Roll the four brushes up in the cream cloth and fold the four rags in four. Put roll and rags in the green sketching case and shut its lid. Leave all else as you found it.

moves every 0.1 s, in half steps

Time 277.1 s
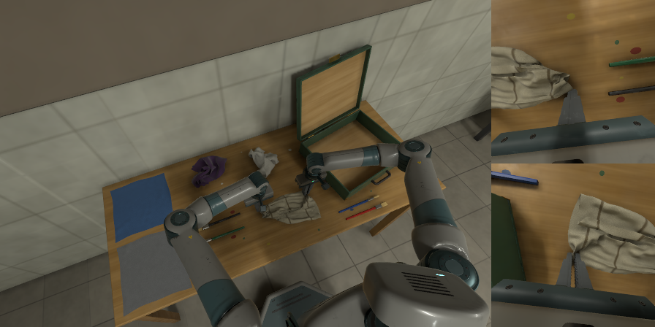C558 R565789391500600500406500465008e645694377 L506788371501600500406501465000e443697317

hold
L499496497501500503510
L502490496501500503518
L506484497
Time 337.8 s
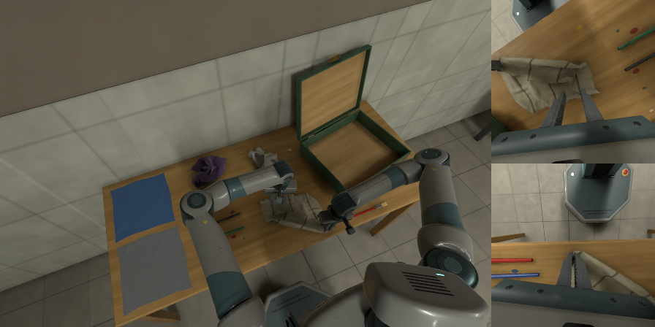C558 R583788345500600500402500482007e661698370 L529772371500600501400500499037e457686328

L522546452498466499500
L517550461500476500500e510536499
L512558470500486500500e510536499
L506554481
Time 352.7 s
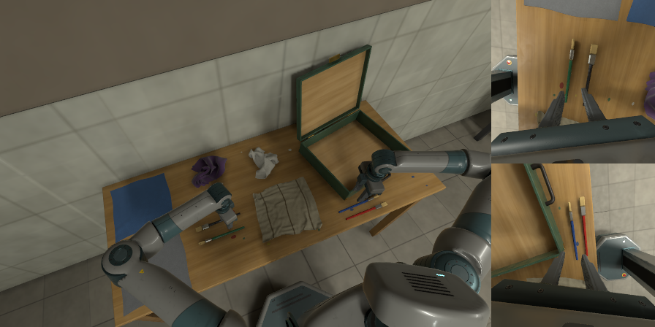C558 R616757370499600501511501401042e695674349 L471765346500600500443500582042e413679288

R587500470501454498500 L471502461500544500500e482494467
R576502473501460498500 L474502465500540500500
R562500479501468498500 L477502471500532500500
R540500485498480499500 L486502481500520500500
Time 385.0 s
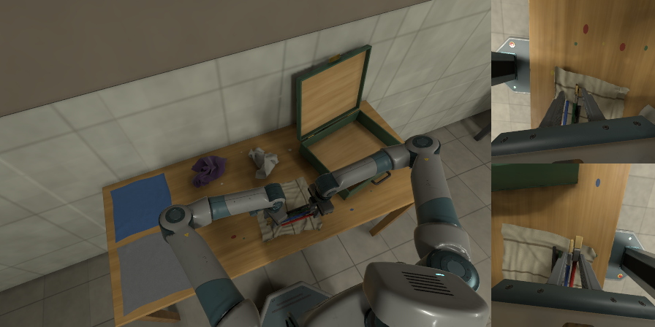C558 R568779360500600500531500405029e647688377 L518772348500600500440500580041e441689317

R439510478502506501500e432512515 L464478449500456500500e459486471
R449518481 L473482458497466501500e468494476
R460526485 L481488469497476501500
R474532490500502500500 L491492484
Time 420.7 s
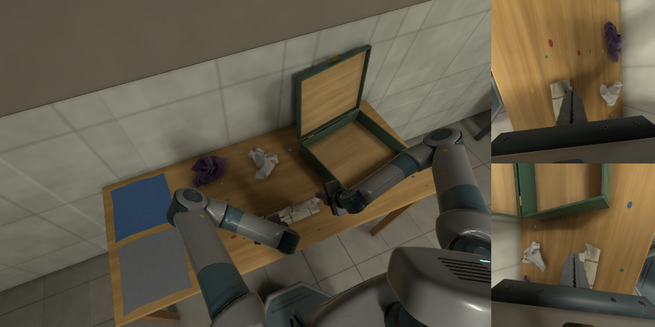C558 R573760373481584550529554421002e658673372 L513763347479580556472440575002e453672324

R514514450513502505500 L507508463502500501500
R517520436515500506500e496560482 L510512453504500502500
R517528432517500507500e491570479 L510520448505500503500
R517536432515500506500 L511530447507500504500
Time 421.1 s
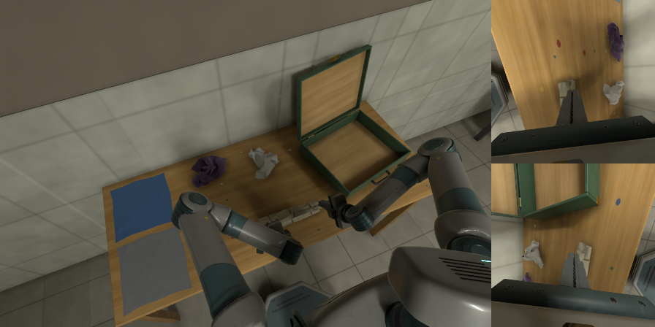C558 R576763364479579557527561426002e657682369 L515766340478579558473438574002e455678323

R515546435513500505500 L512540445510500503500
R514550441513500505500e499586461 L513546448511500504500
R512554449511500504500e508586452 L513550452511500504500
R511556456511500504500e511580451 L510550460511498504500
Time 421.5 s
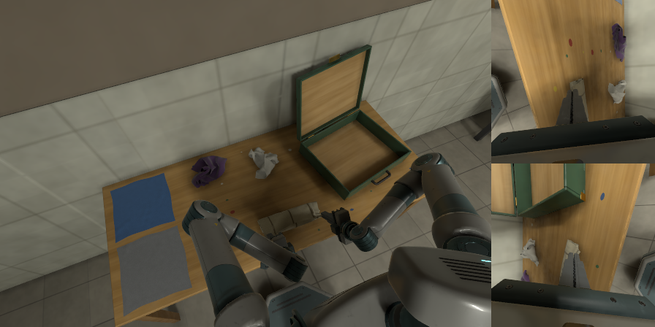C558 R578772355477575562525567430002e657696363 L517773332477575562474433570002e461690322

R509556464510500503500e514572450 L511550467510500503500
R507556470510500503500e518564451 L507548474508500502500e520560477
R505550478508500502500e514550458 L506544481506500501500e506556472
R503542481 L504538484504500502500e497550469
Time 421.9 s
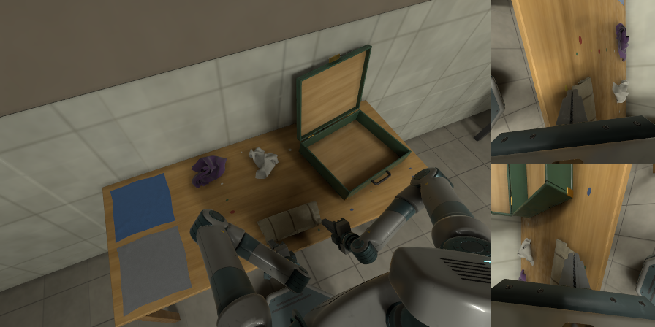C558 R579781350476571566524570433002e659707355 L519782329475572565475430567002e465700318

R502532488 L501530489e491540470
R502524492 L499520493502500501500e488530475
L497512496e489518483
R499506497
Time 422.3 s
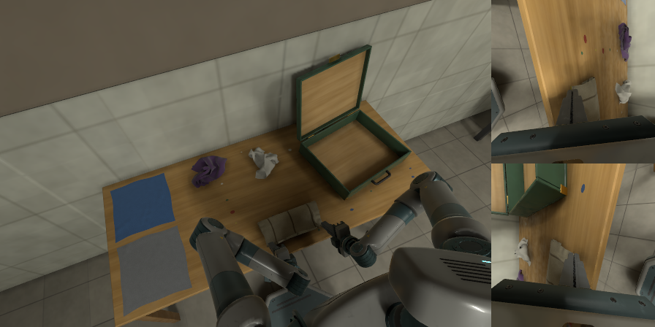C558 R580785350476571567524571434002e659710353 L519785328475571566475429566002e464706314

hold
hold
hold
R498496499500500500510 L500496500500500500510e493502496
R498494499500500500512 L500496500500500500512e488506489
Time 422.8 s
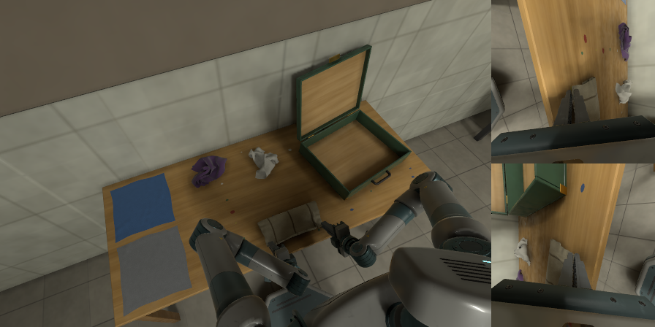C558 R580786349476571566524571434014e659710353 L519785328475571566475429566015e463707313

L498494499e484510484
R498492499 L498494499e482510483
hold
hold
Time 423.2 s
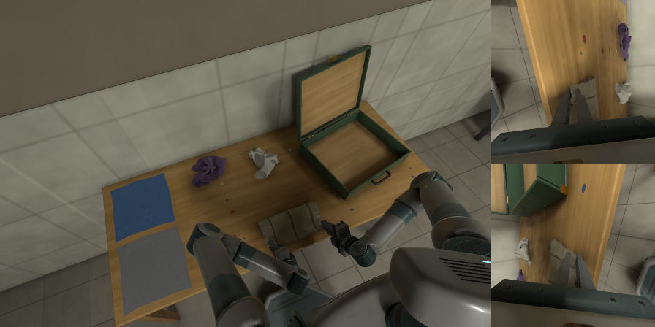C558 R579785350476571566524571434014e659710353 L519784328475571566475430567014e461709310

R500498500 L498498499
hold
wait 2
R500496491 L503498490498500499500e493506492
R504496484498500499503 L505496482496500498500e492512486
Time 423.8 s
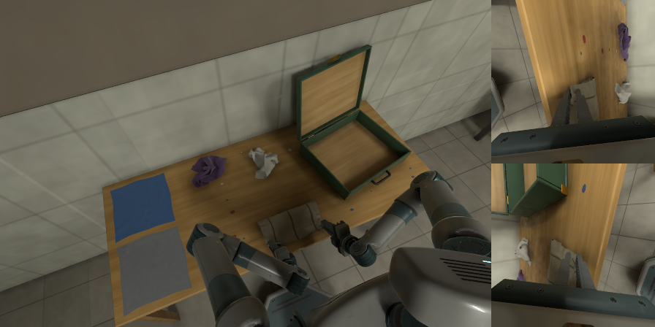C558 R580785350476571566524571434014e660710353 L519784328475571566475430567014e460709310

R508494473495500497500 L508494473495500497500e493514484
R511490467490500497508 L509490466493500496511
R512476474483500493500 L505478471485500494500
R510462485475500491514 L498462478475500491514
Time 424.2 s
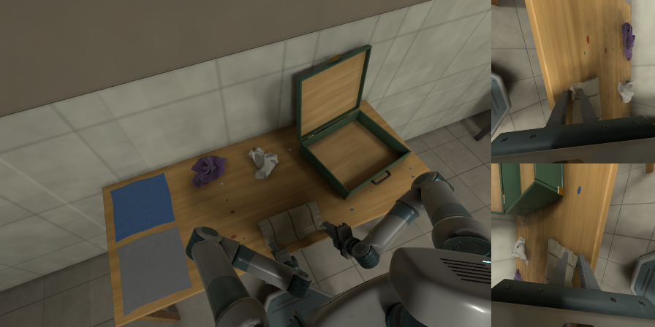C558 R581783345477574563526567430025e661709353 L520783323477575562474433570025e459711308

R507446499467500489500 L490446490467500489500
R506440510462500486515 L484440500462500486515
R500448530460500485500 L478450520460500485500e425402511
R492464548459500484516 L473464540459500484517e423394508
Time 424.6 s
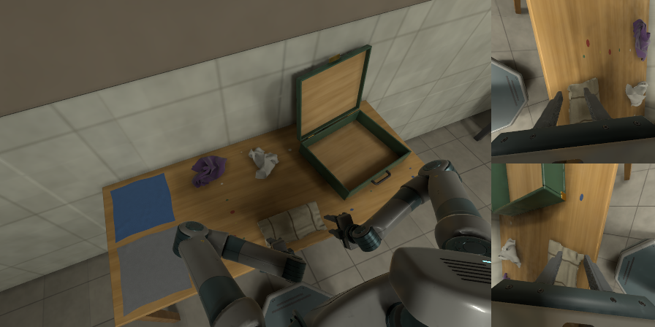C558 R583775347483587547530550419054e663697360 L518775324482587546470451582054e449699309

R486478567460500485500 L468480558459500484500e428396502
R483486577459500487517 L466488570460500485516e435404498
R480490582459500487500 L465492577461500483500
R480490582459500487509e472420539 L465492577463500484509
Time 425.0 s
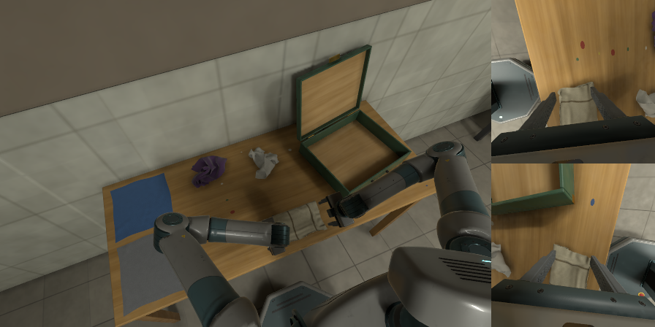C558 R580773359491596526534527410087e663681367 L512773334490596524467474591087e439683310

R478490573465502490500e466438534 L470490568467498484500
R483490559471502491500 L475490555473498487500
R488494534 L483494534
R494494515490500497500 L491496516491500495500
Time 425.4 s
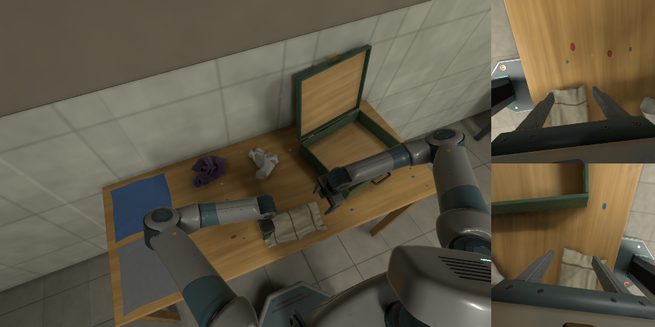C558 R577772370497600508534509406096e658673372 L508772344497600508465492593096e436676310

R498496504 L498498504
R500498500500500500500
hold
hold
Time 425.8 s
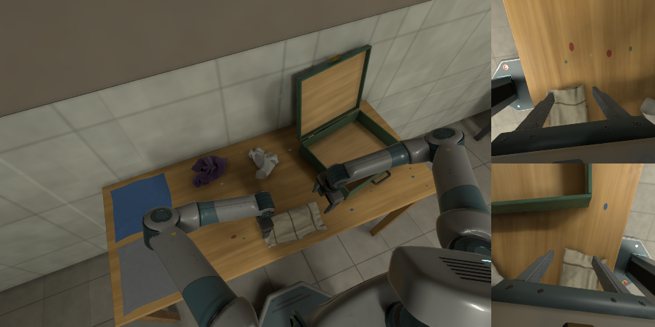C558 R577772371497600507534507406096e657672372 L508771345498600506465493593096e436675310

R498512499498500499495 L500512500498500499495
R493526501494500499500 L503528504494500499500
R489542503490500497500 L502544508490500497495
R488552505489500496495 L503552511490500497500
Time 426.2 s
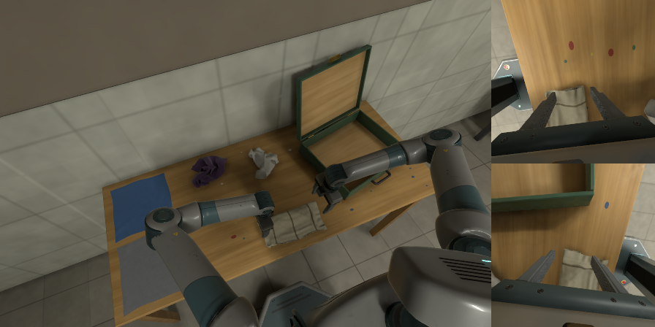C558 R576775371498600504534504406091e655674372 L508775346498600503465496594086e437677311

R491550504 L501550507493500496494
R496544500496500498494 L501544503
R496536498 L501538498
R499534497 L499534497
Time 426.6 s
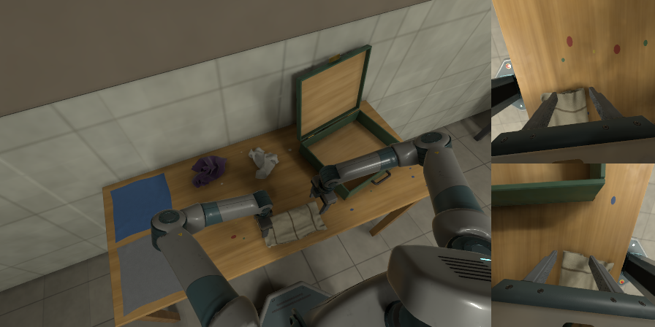C558 R575783372500600500535500406080e652678372 L508783347500600500465500594080e439682311

R501530498 L499530497
R500524500 L499524497
R498516499 L501514498
L501506498
